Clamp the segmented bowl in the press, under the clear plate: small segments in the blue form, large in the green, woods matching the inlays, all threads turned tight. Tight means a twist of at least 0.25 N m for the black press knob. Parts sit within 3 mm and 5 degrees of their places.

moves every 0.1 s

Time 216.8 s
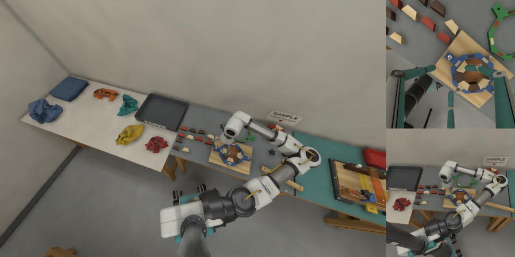C560 R546721340497600502598503482084t500451699i541524699m459525699e629656299

R418499510500492499500e446500576
R418499510500492500500e442501569
R418499510500492500500e436501563
R419499510500492500500e431499556
R419500510500492500500
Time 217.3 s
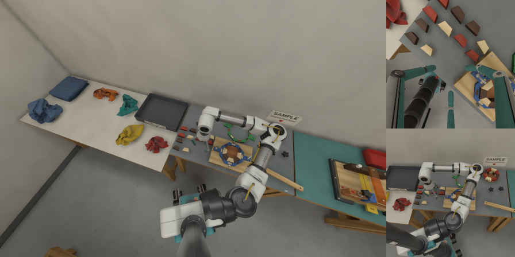C560 R512721345499600501600501494084t500451699i541524699m459525699e603656330

R418508510500492500500
R419518510500492500500
R419533510500492499500
R421545509500493499500
R429553508501493500500
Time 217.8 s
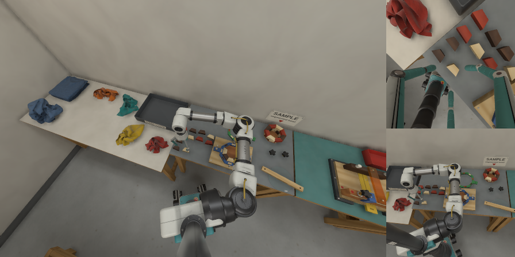C560 R478734350501600499600499505084t500451699i541524699m459525699e569661347

R441555507501495501500
R461547504501496501500
R479537502
R492522500
R498511500
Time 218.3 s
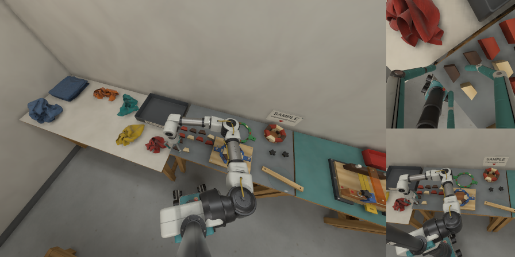C560 R466750352500600500600500510084t500451699i541524699m459525699e554671348

hold
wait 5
R500499498
hold
hold
hold
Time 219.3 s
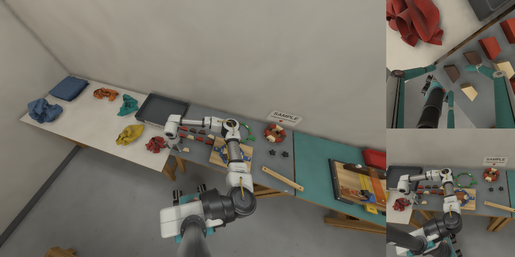C560 R465751352500600500600500509084t500451699i541524699m459525699e554671348

R499509499t500503500i498498500m502498500
R499516499t500508500i493496500m507495500
R500516499t500512500i490494500m510493500
Rt500512500i490494500m510494500
Rt500512500i490494500m510494500
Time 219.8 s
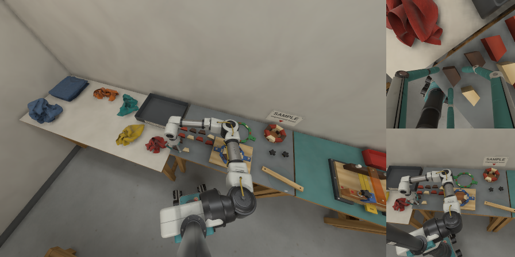C560 R465756352500600500600500509061t500463699i532519699m468518699e554673348

R499499498t500512500i490494500m510495500
Rt500512500i490494500m510495500
Rt500510500i491495500m509495500
Rt500502499i495497498m503498499
Rt500505497i487493495m508496497
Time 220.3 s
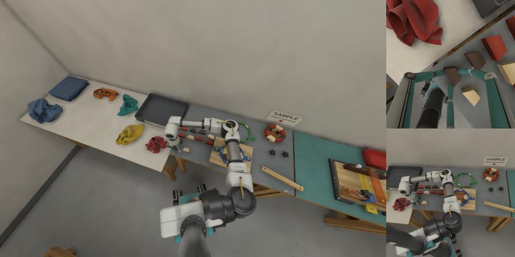C560 R465756352500600500600500510037t500477700i524514700m479511699e554674348

R499496499t500510496i481488493m514494495
R499490499i482489494m514496496
R499475499t500511498i481487494m514498497
R500459499i482488494m512502498
R503443499500502500500t500508498i482487494m512503498
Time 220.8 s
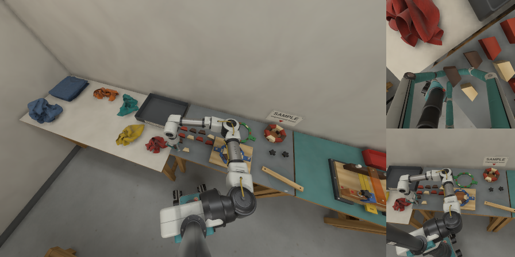C560 R465749352500600500600500509030t500481698i523514699m483506697e554670348

R510434498500506500500m511504498
R526430499500516500500
R544431499500526499500e542464496
R562441499500536499500t500506499i481486494m511504498
R573454498499543499500
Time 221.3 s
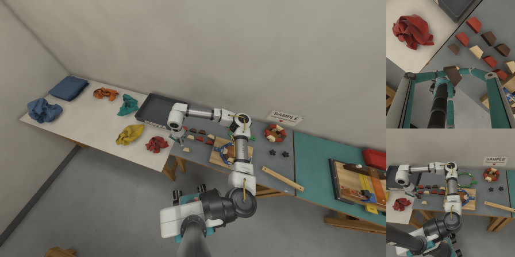C560 R479721352500600501599501483030t500482697i525514700m485508697e568655347

R579472498499547500500t500507498i480489494m510495497
R580485498499549500500
R580495498499549499500
R579498498499549499500
R579499498500549499500i481486493m509502497e569498451
